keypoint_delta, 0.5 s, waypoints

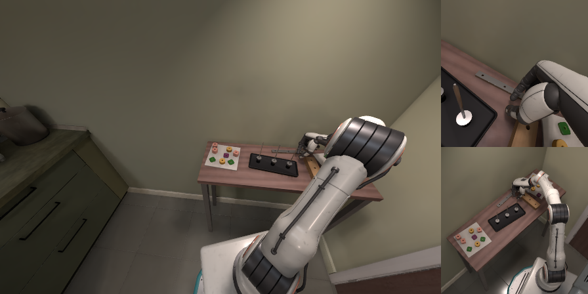R 477 633 614, -23 97 1, 2 0 100, 2, tips 21 49 177, 23 84 178, 9 62 106, -14 57 94, -31 56 85. Base. Camera 683, 0 69 73, 100 0 0

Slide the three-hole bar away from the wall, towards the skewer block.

R493500506502501495503501508t500494500i499506500m500500500r500500500l500500500
